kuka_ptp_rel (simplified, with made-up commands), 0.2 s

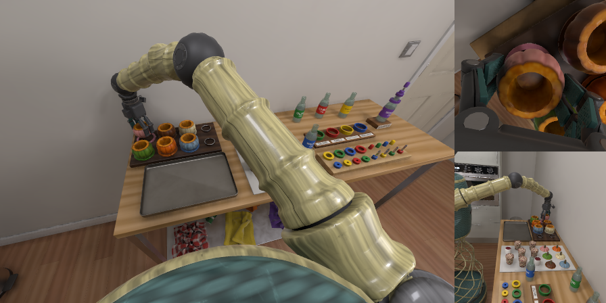R joints 113 -13 34 52 -28 -66 86, 907 189 83, 0 1 -100, -74 -68 0, 83. Torso joints 649. Base. Head -16 45. Camera 128 -23 619, 67 -20 -71, -28 -96 0

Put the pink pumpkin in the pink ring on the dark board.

PTP_REL {A1 -0.17, A2 -0.02, A3 -0.09, A4 -0.05, A5 -0.01, A6 0.12, A7 -0.03}
GRIP(80.5)
